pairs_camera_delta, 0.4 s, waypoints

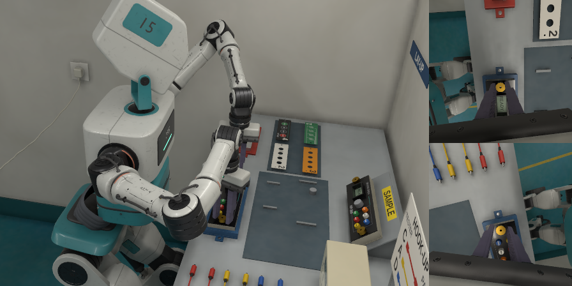R 24 211 1446, -5 87 49, -84 -30 45, 33. L 70 85 1665, -5 87 50, 99 9 -5, 23. Base. Camera 955, 5 -87 -50

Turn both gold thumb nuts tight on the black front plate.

R: position x=+0 y=+1 z=+0 rotation rx=+0.0 ry=+1.7 rz=+1.0 grip=-12 | L: position x=+0 y=+1 z=+0 rotation rx=-0.1 ry=+1.7 rz=+1.0 grip=-2 | base forward=+0 left=+0 turn_left=+0.0
